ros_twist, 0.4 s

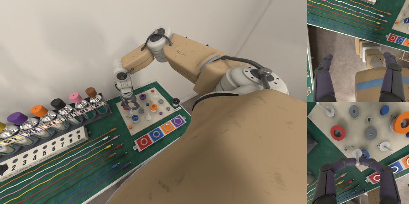R 437 -265 104, 1 0 -100, -85 -53 -1, 3, tips 0 -11 129, 0 9 130. L 294 183 448, 0 0 -100, 0 -100 0, 126, tips 0 75 146, 0 -74 147. Base. Head -49 51. Camera 69 -58 665, 41 -48 -77, -76 -65 0

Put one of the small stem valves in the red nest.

right_twist: {linear: {x: -0.187, y: 0.080, z: 0.014}, angular: {x: 0.00, y: 0.00, z: 0.00}}
right_gripper: {position: 0.000}
right_thumb: {thumb_x: 0.000, thumb_y: 0.000, thumb_z: 0.000}
right_index: {index_x: 0.000, index_y: 0.000, index_z: 0.000}
left_twist: {linear: {x: -0.001, y: 0.000, z: 0.000}, angular: {x: 0.00, y: 0.00, z: 0.00}}
left_gripper: {position: 0.126}
left_thumb: {thumb_x: 0.000, thumb_y: 0.000, thumb_z: 0.000}
left_index: {index_x: 0.000, index_y: 0.000, index_z: 0.000}
cmd_vel: {linear: {x: 0.000, y: 0.000}, angular: {z: 0.000}}
head: {pan: 0.00, tilt: 0.00}
